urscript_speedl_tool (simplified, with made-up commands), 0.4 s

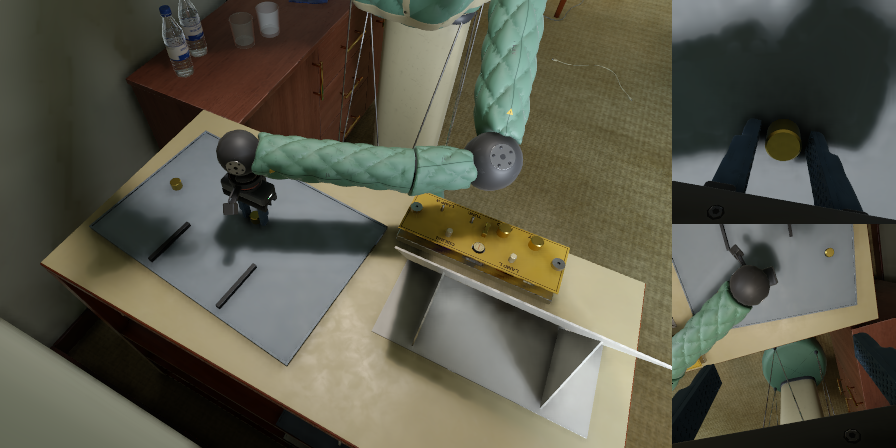R -223 296 665, 0 100 0, -85 0 53, 110. L -183 817 597, 0 100 0, -88 0 47, 38. Camera 1660, 1 82 58, 100 -1 0

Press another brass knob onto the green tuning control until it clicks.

right: speedl(in_tool([0.000, 0.000, 0.000, 0.00, 0.00, 0.00]), a=5)
right: rq_move(0)
left: speedl(in_tool([0.001, 0.000, 0.002, 0.01, 0.00, 0.00]), a=5)
left: rq_move(254)
